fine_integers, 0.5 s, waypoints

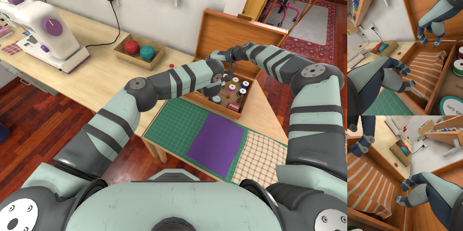R 686 -194 830, 14 15 -98, 62 76 21, 22, tips 13 22 105, 20 57 105, 5 57 105, -8 34 56. L 563 -131 829, 26 -27 -93, -82 -57 -7, 22, tips 13 -22 104, 20 -56 105, 5 -57 105, -8 -34 55. Base. Head 0 62. Camera 120 -3 1364, 46 0 -89, 0 -100 0
68606,-19436,83039,10202,28652,2939,2206,1291,2224,10451,2000,5693,10501,531,5687,10531,-810,3373,5554,56274,-13141,82881,26296,-13920,5516,2222,1269,-2176,10428,2015,-5619,10492,530,-5697,10504,-807,-3377,5515,0,0,0,-11,10836

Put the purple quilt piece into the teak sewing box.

69211,-18322,86031,10202,28665,2941,2214,1245,2183,10403,2013,5655,10499,533,5638,10494,-812,3372,5564,56889,-11921,85789,26303,-13927,5497,2283,1265,-2170,10431,2017,-5612,10494,554,-5727,10523,-792,-3408,5535,3,19,1,-11,10832
